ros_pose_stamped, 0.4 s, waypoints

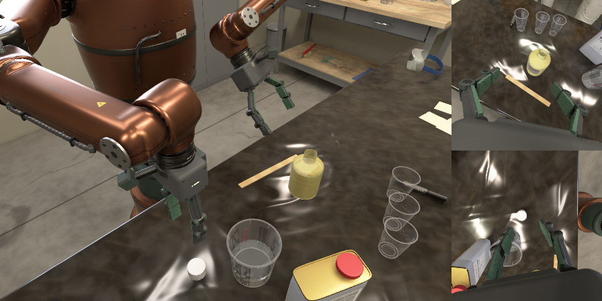R 681 -297 173, -1 0 -100, -100 -3 1, 66. L 585 97 188, 59 20 -78, 23 -97 -7, 126. Camera 1006 -470 673, -57 49 -66, 66 75 -1
right_pose: {position: {x: 0.6807, y: -0.2967, z: 0.1730}, orientation: {x: 0.717, y: -0.697, z: -0.006, w: 0.004}}
right_gripper: {position: 0.0663}
left_pose: {position: {x: 0.5847, y: 0.0973, z: 0.1884}, orientation: {x: -0.939, y: -0.100, z: -0.320, w: 0.072}}
left_gripper: {position: 0.1260}

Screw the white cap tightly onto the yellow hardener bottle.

right_pose: {position: {x: 0.7003, y: -0.2999, z: 0.0667}, orientation: {x: 0.658, y: -0.753, z: 0.000, w: 0.000}}
left_pose: {position: {x: 0.6485, y: 0.0713, z: 0.0985}, orientation: {x: -0.863, y: -0.137, z: -0.480, w: 0.075}}
